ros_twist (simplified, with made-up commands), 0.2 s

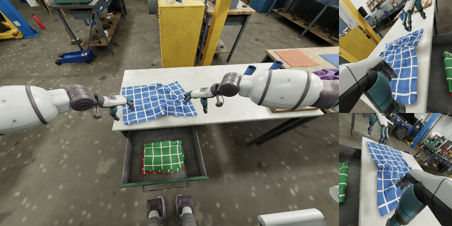R 591 -209 871, 0 -1 -100, 62 78 0, 119, tips 21 -13 152, 30 127 154, 5 129 155. L 581 231 868, 0 1 -100, -67 74 0, 80, tips 21 -8 153, 30 -108 155, 6 -108 154. Base. Camera 179 -7 1444, 55 -5 -84, -9 -100 0

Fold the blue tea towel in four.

right_twist: {linear: {x: 0.059, y: 0.013, z: 0.017}, angular: {x: 0.00, y: 0.00, z: -0.26}}
right_gripper: {position: 0.104}
right_thumb: {thumb_x: 0.000, thumb_y: 0.035, thumb_z: 0.002}
right_index: {index_x: 0.001, index_y: -0.035, index_z: 0.001}
right_middle: {middle_x: 0.000, middle_y: -0.037, middle_z: 0.000}
left_twist: {linear: {x: 0.056, y: 0.014, z: 0.015}, angular: {x: 0.00, y: 0.00, z: 0.37}}
left_gripper: {position: 0.080}
left_thumb: {thumb_x: 0.000, thumb_y: 0.000, thumb_z: 0.000}
left_index: {index_x: 0.000, index_y: 0.000, index_z: 0.000}
left_middle: {middle_x: 0.000, middle_y: 0.000, middle_z: 0.000}
cmd_vel: {linear: {x: 0.000, y: 0.000}, angular: {z: 0.00}}
